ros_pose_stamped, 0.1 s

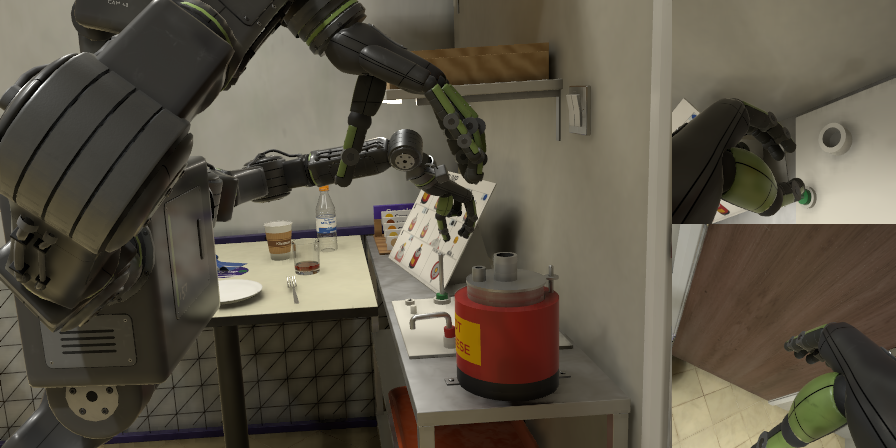R 379 -209 424, 0 0 -100, 100 0 0, 96, tips 15 -12 123, 21 106 124, 4 106 125, -13 107 122, -28 104 102. L 503 551 195, -1 18 -98, -89 -45 -8, 26, tips 15 -27 125, 24 -68 125, 6 -68 125, -10 -40 66, -21 -39 59. Base. Camera 356 -836 501, -7 98 -19, 100 6 -6
right_pose: {position: {x: 0.3787, y: -0.2088, z: 0.4244}, orientation: {x: -0.707, y: -0.707, z: 0.001, w: 0.001}}
right_gripper: {position: 0.0960}
right_thumb: {thumb_x: 0.0150, thumb_y: -0.0120, thumb_z: 0.1231}
right_index: {index_x: 0.0211, index_y: 0.1056, index_z: 0.1242}
right_middle: {middle_x: 0.0040, middle_y: 0.1063, middle_z: 0.1253}
right_ring: {ring_x: -0.0125, ring_y: 0.1067, ring_z: 0.1216}
right_little: {little_x: -0.0281, little_y: 0.1044, little_z: 0.1022}
left_pose: {position: {x: 0.5026, y: 0.5515, z: 0.1955}, orientation: {x: -0.849, y: 0.520, z: 0.050, w: 0.075}}
left_gripper: {position: 0.0261}
left_thumb: {thumb_x: 0.0151, thumb_y: -0.0265, thumb_z: 0.1247}
left_index: {index_x: 0.0236, index_y: -0.0677, index_z: 0.1251}
left_middle: {middle_x: 0.0062, middle_y: -0.0676, middle_z: 0.1251}
left_ring: {ring_x: -0.0104, ring_y: -0.0403, ring_z: 0.0659}
left_little: {little_x: -0.0210, little_y: -0.0389, little_z: 0.0595}
base: {forward: 0.0000, left: 0.0000, turn_left: 0.000}

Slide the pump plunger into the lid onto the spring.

right_pose: {position: {x: 0.3786, y: -0.2087, z: 0.4245}, orientation: {x: -0.707, y: -0.707, z: 0.001, w: 0.001}}
left_pose: {position: {x: 0.4925, y: 0.6006, z: 0.1840}, orientation: {x: -0.843, y: 0.526, z: 0.060, w: 0.095}}
left_gripper: {position: 0.0264}
left_thumb: {thumb_x: 0.0152, thumb_y: -0.0262, thumb_z: 0.1248}
left_index: {index_x: 0.0236, index_y: -0.0672, index_z: 0.1254}
left_middle: {middle_x: 0.0062, middle_y: -0.0673, middle_z: 0.1255}
left_ring: {ring_x: -0.0105, ring_y: -0.0404, ring_z: 0.0659}
left_little: {little_x: -0.0213, little_y: -0.0388, little_z: 0.0599}
base: {forward: -0.0001, left: -0.0001, turn_left: 0.000}
